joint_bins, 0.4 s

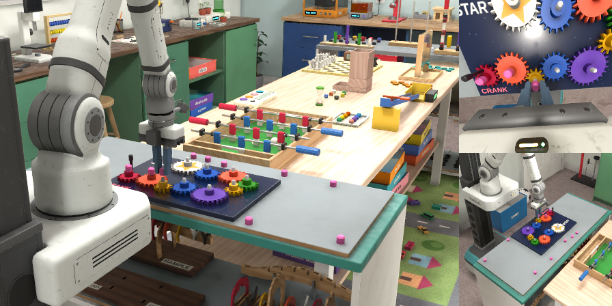R joints -11 31 129 1 19 10, 451 74 87, 0 0 -100, 0 -100 0, 17. Torso joints 535. Base. Camera -703 -770 637, 82 46 -34, 49 -87 0

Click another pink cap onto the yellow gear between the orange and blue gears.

127 133 128 128 123 129 0 128 128 128 128
